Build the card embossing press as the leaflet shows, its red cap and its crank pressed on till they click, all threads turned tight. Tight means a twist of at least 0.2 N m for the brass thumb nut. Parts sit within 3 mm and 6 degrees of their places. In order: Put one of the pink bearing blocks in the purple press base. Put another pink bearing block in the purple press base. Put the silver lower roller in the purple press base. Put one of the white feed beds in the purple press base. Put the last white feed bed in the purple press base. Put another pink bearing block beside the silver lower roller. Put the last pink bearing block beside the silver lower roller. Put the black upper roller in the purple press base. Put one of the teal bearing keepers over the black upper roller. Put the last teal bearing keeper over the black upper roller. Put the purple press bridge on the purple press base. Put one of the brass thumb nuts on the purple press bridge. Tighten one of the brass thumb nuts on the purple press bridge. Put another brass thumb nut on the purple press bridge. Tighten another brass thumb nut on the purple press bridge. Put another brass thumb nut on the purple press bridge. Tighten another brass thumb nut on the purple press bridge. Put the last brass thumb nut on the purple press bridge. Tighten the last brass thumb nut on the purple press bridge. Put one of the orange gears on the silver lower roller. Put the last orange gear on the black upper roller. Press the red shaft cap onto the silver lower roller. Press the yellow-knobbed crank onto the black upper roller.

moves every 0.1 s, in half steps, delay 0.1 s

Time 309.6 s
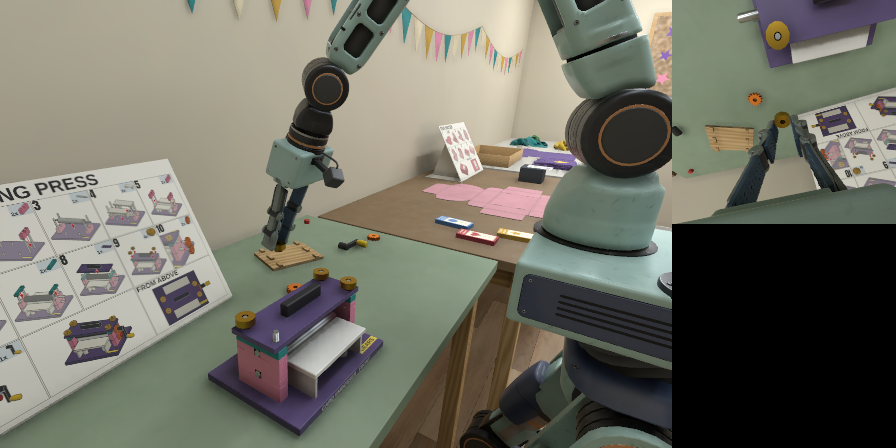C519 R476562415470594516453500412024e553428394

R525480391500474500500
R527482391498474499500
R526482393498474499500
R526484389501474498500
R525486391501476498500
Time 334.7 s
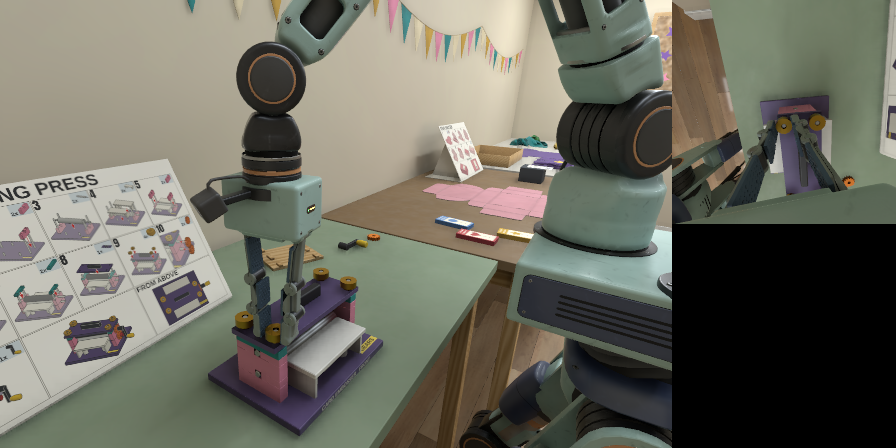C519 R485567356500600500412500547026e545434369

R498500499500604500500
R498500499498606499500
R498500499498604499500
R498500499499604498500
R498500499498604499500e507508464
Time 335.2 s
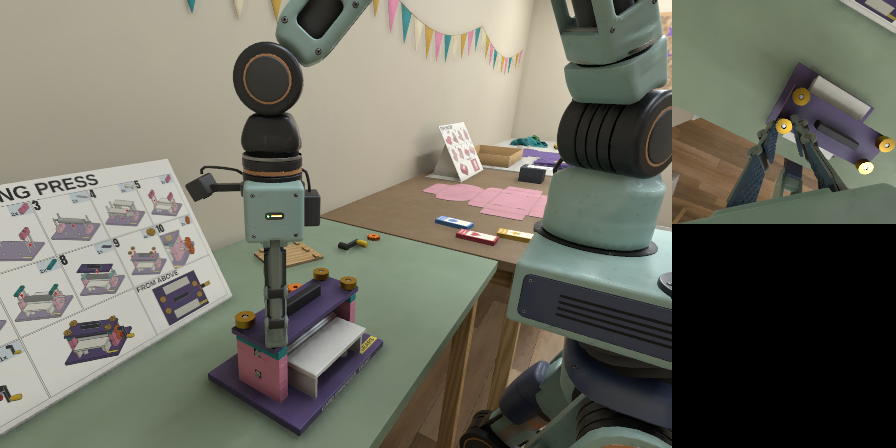C519 R485567356500600500489500599026e547434361

R498500499500604500500
R498502499500606500500
R498502499500606500500
R500502500500604500500
R500502500500604500500
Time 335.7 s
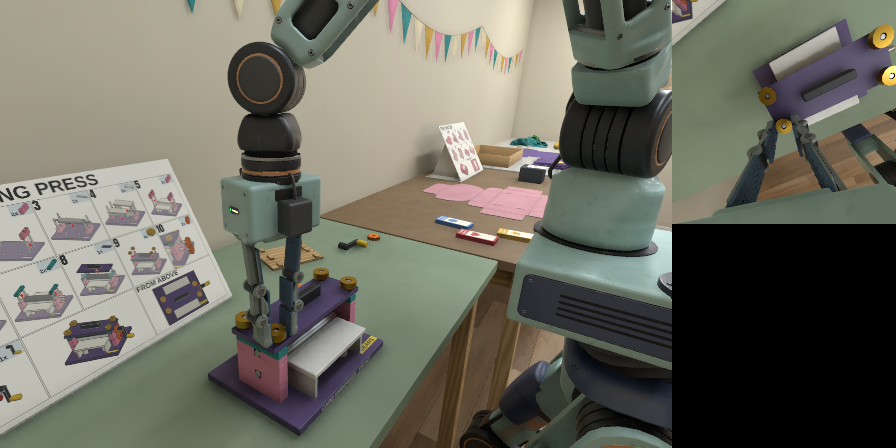C519 R484567356500600500582500557026e549436351

R500502500501606498500
R500502500501604498500e507518458
R500502500501602498500
R500502500501604498500
R500502500501604498500
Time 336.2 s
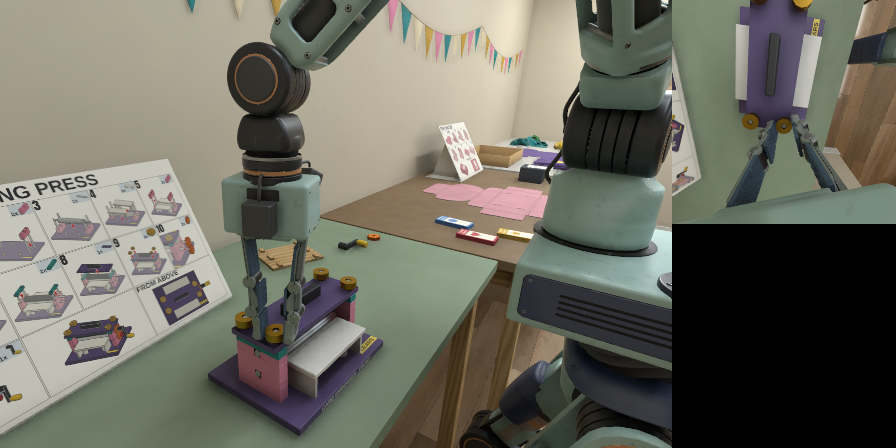C519 R484567356500600500593500464026e551440342

R500502500499604498500
R500502500499604498500e504526459
R500504500501604498500
R500504500501604498500
R500504500501598498500
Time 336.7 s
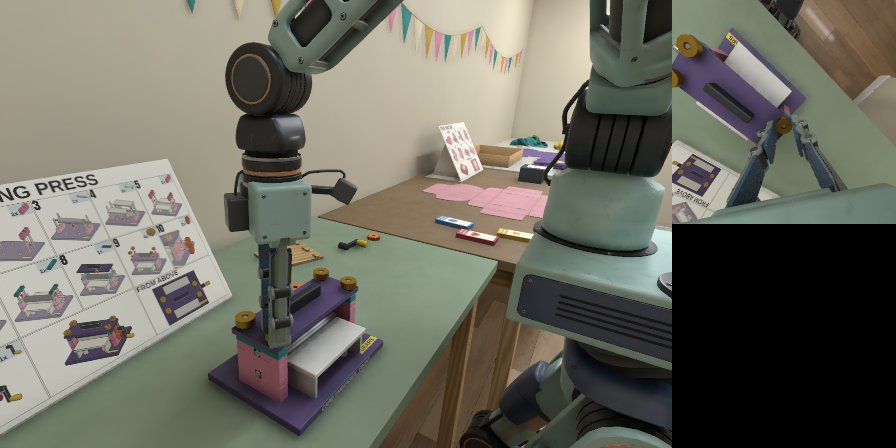C519 R484566356500600500524500403026e553446331

R500504500501562498500
R500504500500522500500
hold
hold
R500504500500484500511
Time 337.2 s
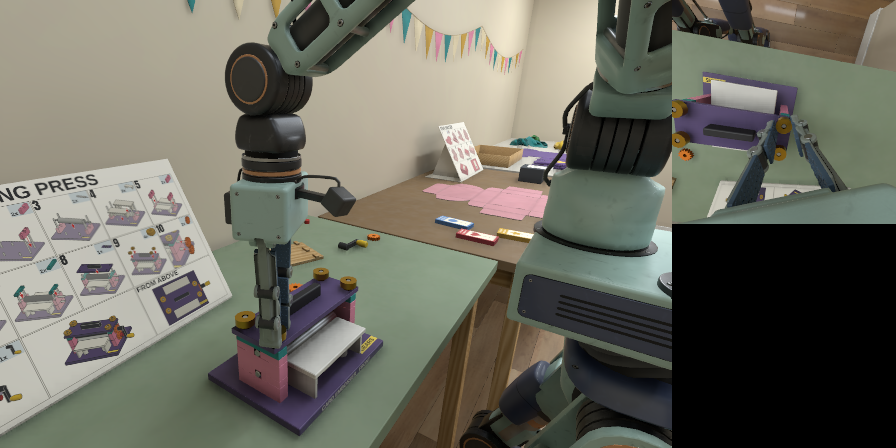C519 R484566356500600500486500401026e554448329

R500504500500462500500
R500502500500430500500
R500498500500404500500e494478532
R502498501499392502500
R500500500499388502500
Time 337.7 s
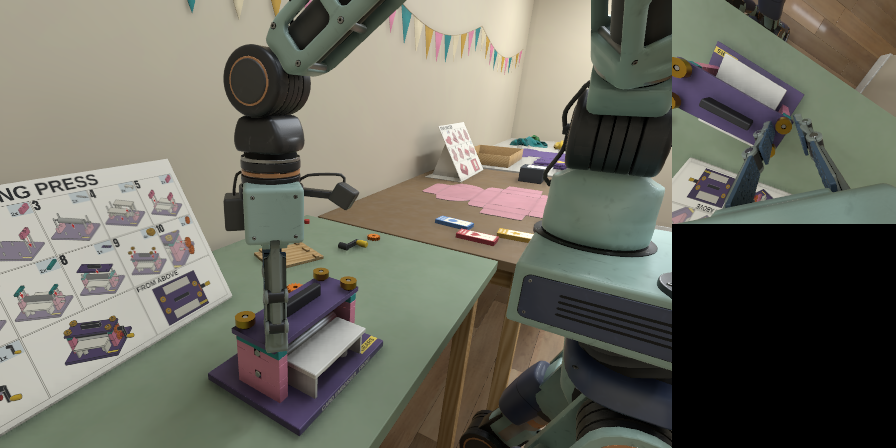C519 R484567356500600500533500406037e552445333

R500500500500390500500
R500500500500390500500
R500500500499390502500e494482534
R500498500499388502500
R500498500499388502500
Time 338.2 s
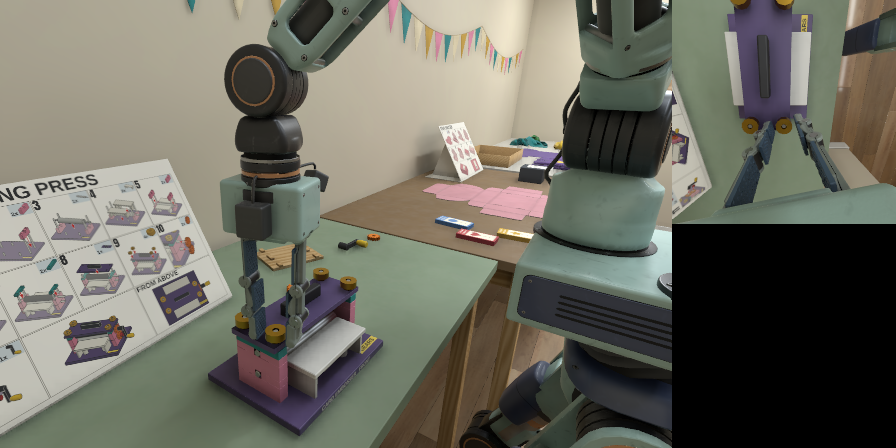C519 R484567356500600500598500480037e550439344

R500500500499388502500
R500500500500390500500
R500500500502390501500
R500498500501388502500
R502500501500390500500
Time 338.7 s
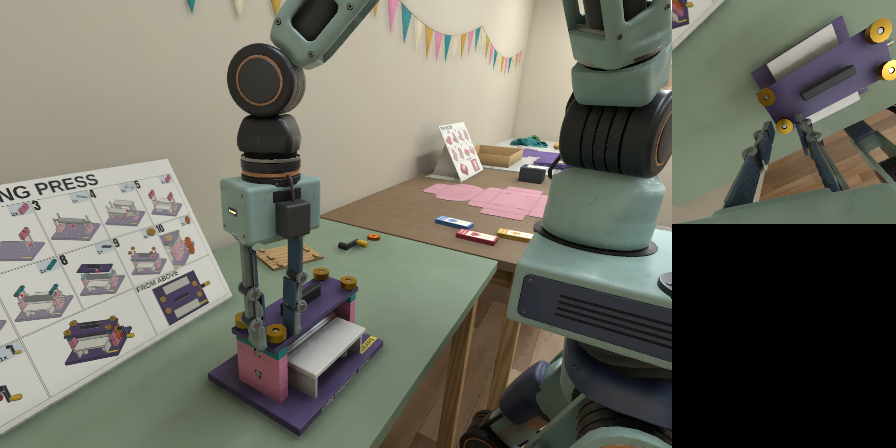C519 R484567356500600500566500575037e548436354

R500500500500388500500e491496529
R498500499500390500500
R500500500500390500500
R499500502500390500500
R500500500500390500500
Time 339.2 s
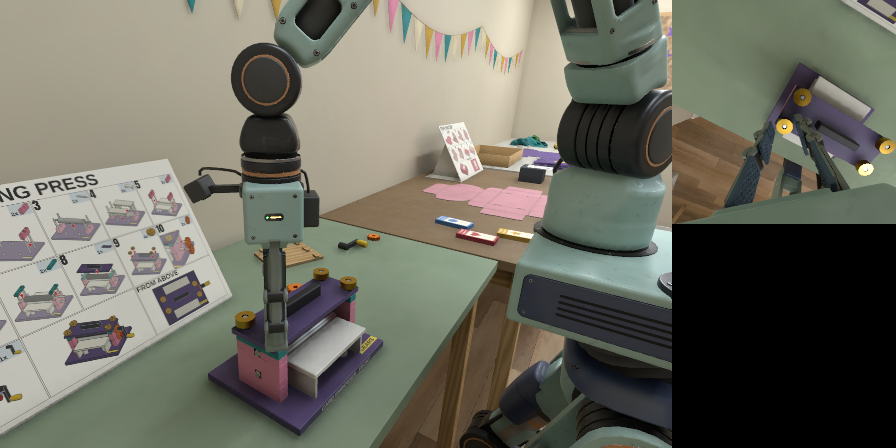C519 R484567356500600500469500595037e546434363

R500498500499392502500
R500498500499390502500
R500500500500398500463e495500522
R500500500500440500500
R501500498500494500500
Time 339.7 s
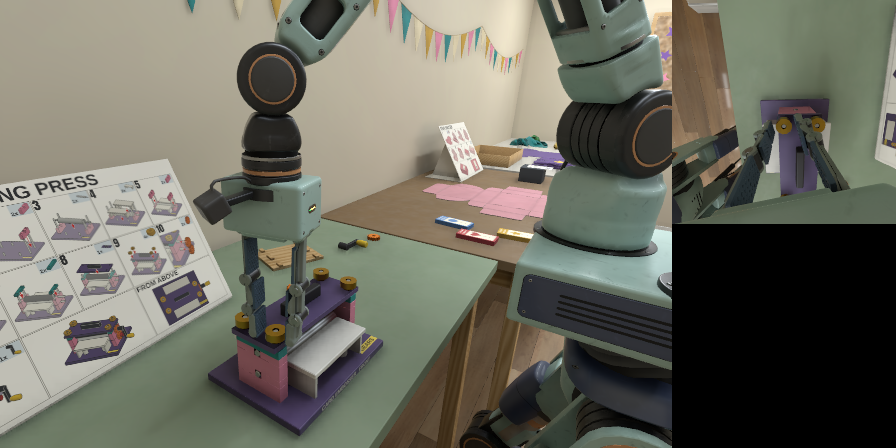C519 R484567356500600500403500524036e544434371

R500500500500548500500
R500500500500588500500
R500500500500602500500
R500500500500608500500
R500500500501606498500
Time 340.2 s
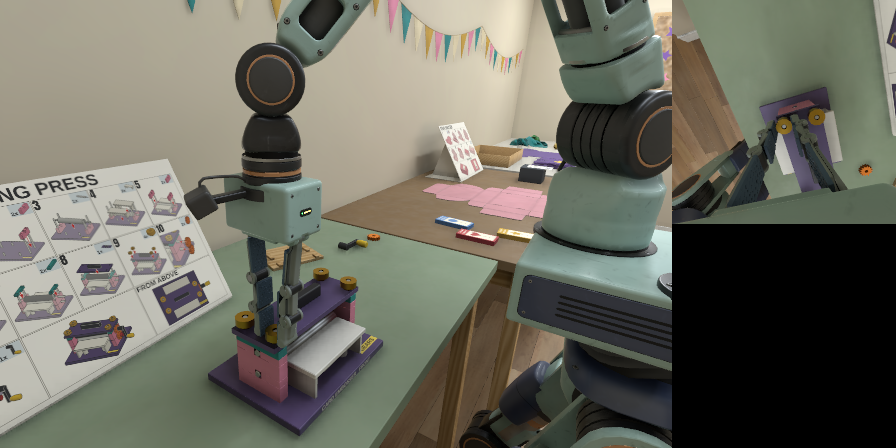C519 R484567356500600500424500564026e545434367

R500500500499604498500
R500500500498604499500e508504467
R500500500500606500500
R500500500500606500500
R500502500498604499500
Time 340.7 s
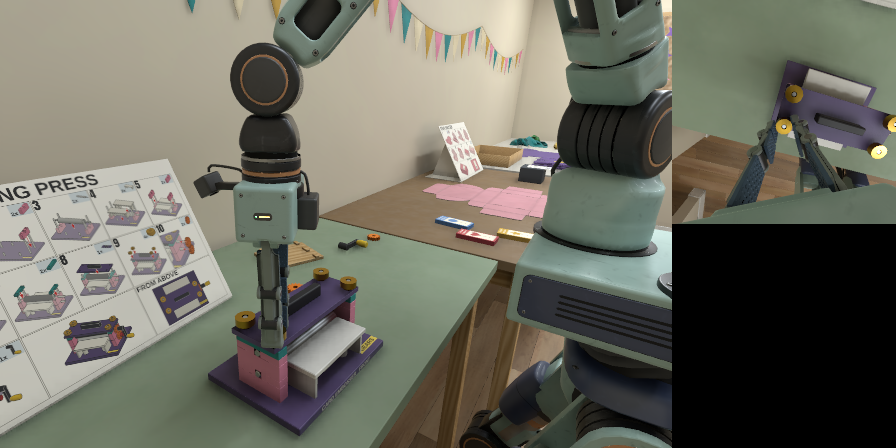C519 R484567356500600500512500599026e547435359

R500502500498606499500
R500502500498608499500
R501502498500606500500e507512462
R501502498501606498500
R501502498501606498500
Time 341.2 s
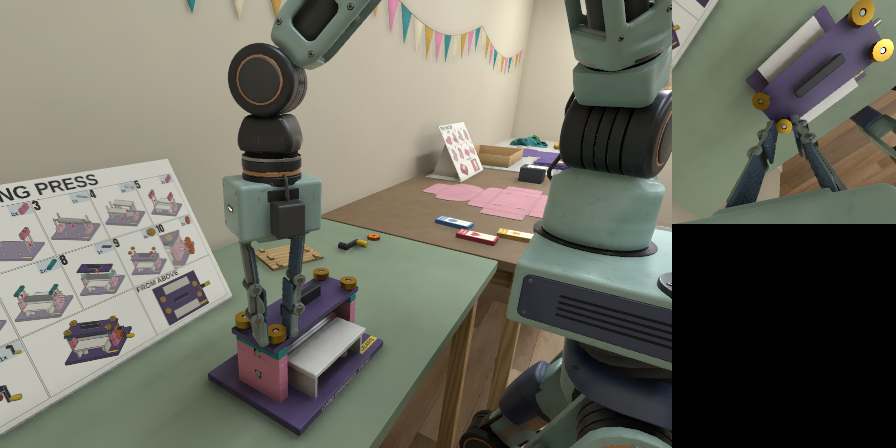C519 R484567356500600500593500536026e550437349

R500502500501606498500
R500502500501606498500e507520458
R500502500499608498500
R500502500499606498500
R498502499501606498500
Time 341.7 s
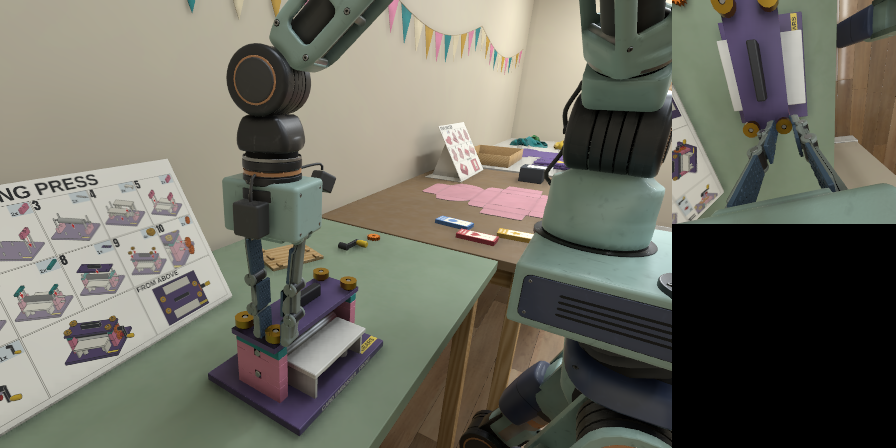C519 R484567356500600500587500450026e551441341

R498504499501606498500e505528456
R498504499501600498500
R498504499500562500500
R500504500500524500500
hold
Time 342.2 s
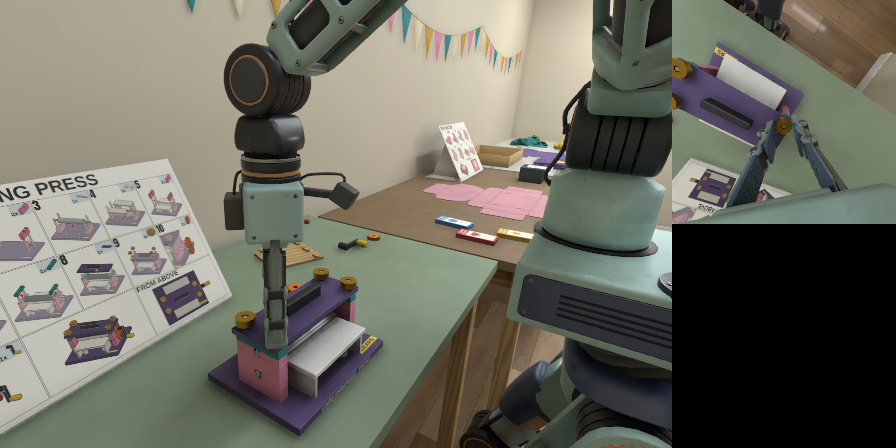C519 R484567356500600500519500402026e553446332

hold
R500504500500520500500
R500504500501536498500
R502502501501528498500
R502502501
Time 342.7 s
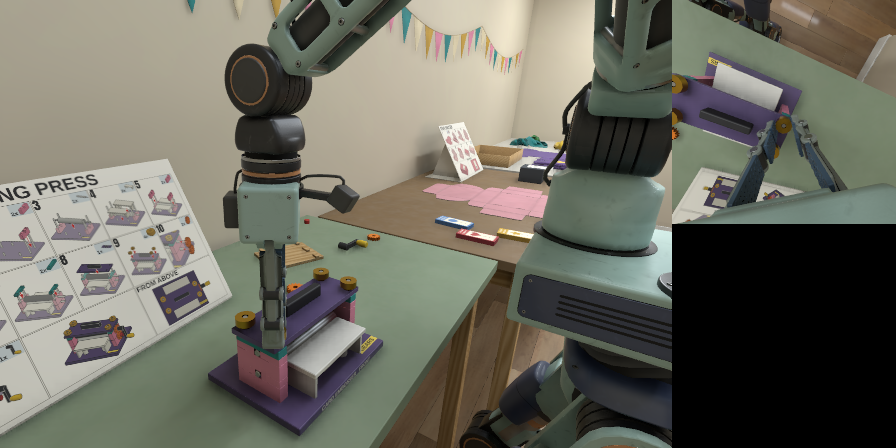C519 R484567356500600500505500400026e553447330

R502502501498502499500
hold
hold
R502502501500500500514
hold
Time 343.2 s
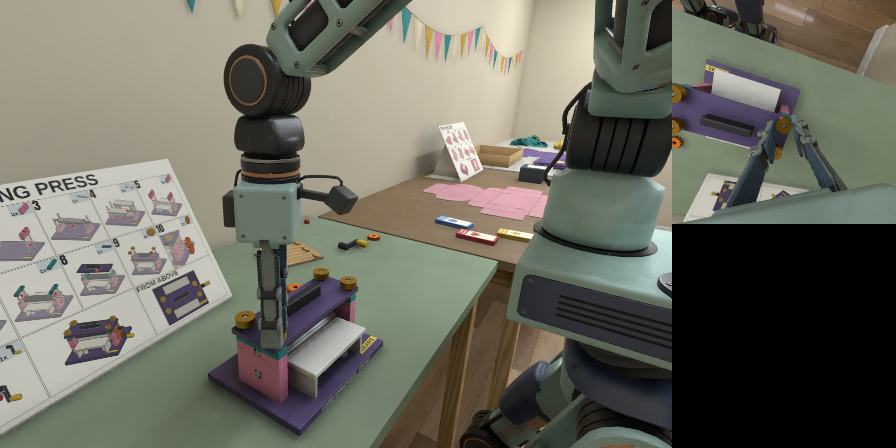C519 R484567356500600500500500400025e553448330

hold
hold
hold
hold
hold
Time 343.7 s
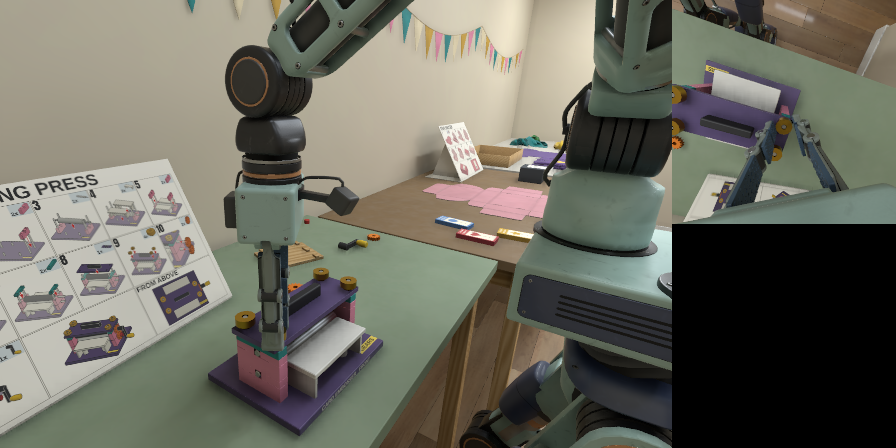C519 R484567356500600500500500400036e553448330

hold
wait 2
R500500500500456500500
R500500500500412500497
R500500500499394502500
R500498500499404502463e495480530
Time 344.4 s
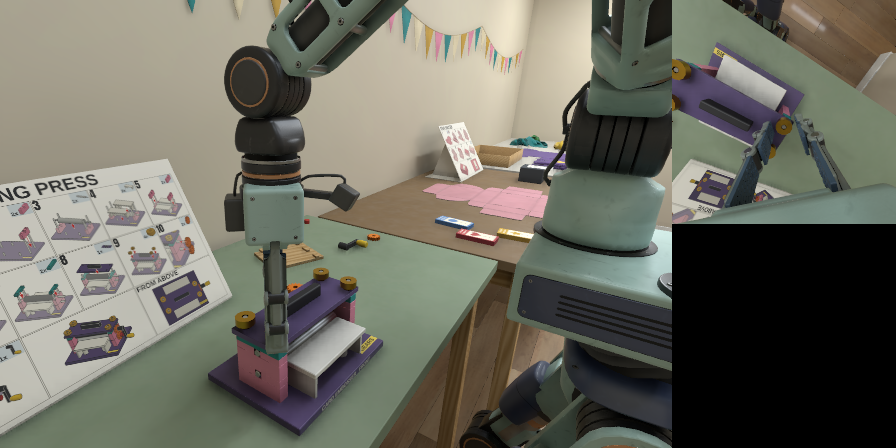C519 R484567356500600500531500405037e552445333

R500498500500446500500
R498500499500490500500
R498500499500526500500
R500500500500544500500
R500500500500534500500
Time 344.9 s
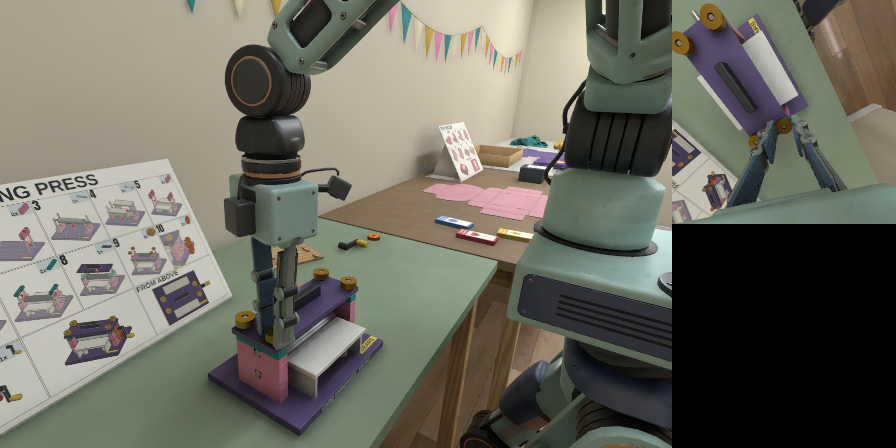C519 R484567356500600500563500422025e552443336

hold
hold
R500500500500504500515
hold
hold
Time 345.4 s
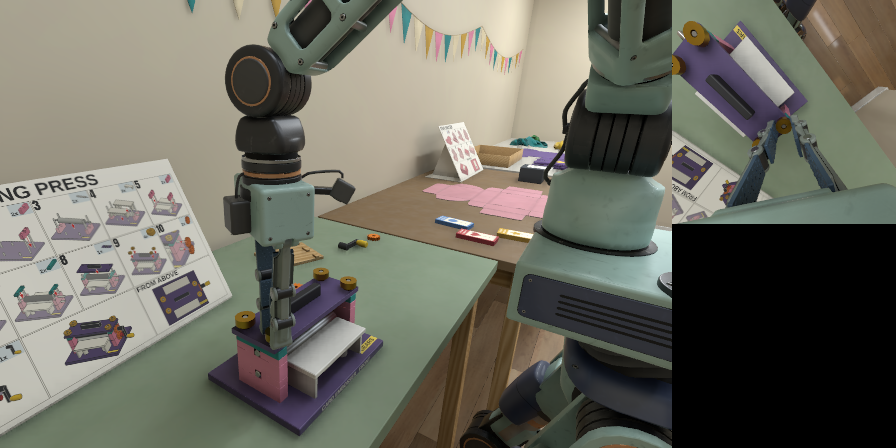C519 R484567356500600500551500414025e552444335

hold
hold
hold
R500488500
R501474502500498500500
R504460514499490502500
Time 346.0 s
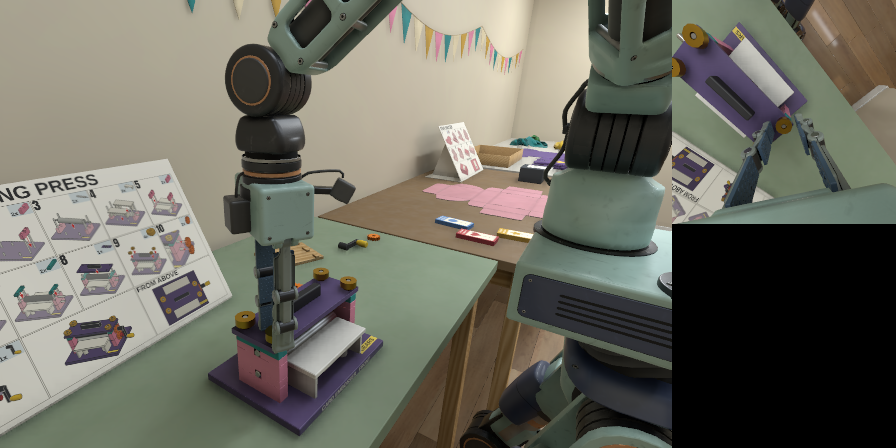C519 R484566356500600500550500413039e553444335

R508454528498482501513
R516464551497474503500
R521480569496466505500
R524492578496462505500
R522498578494464505500
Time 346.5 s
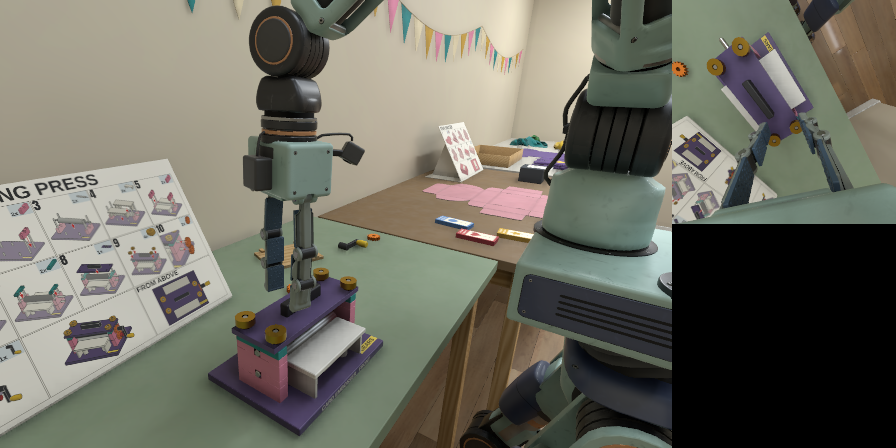C519 R487557366497600497566500425052e557434346

R522500580494462505500
R522500578494462505500
R524502578494462505500
R524504578494462505500
R522504578495462503500
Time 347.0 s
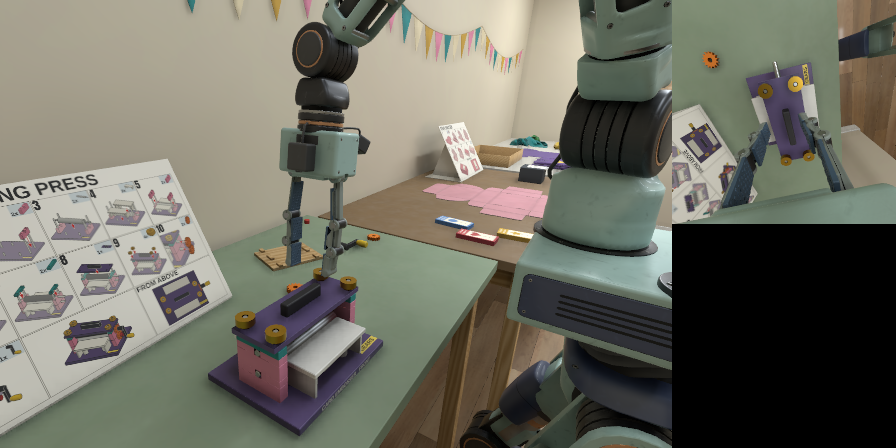C519 R494557387495599490588500452052e556428364

R522506578495462503500e477504541
R522508578495462503500
R522508578493464502500
R524508580494462500500
R524508578494462500500
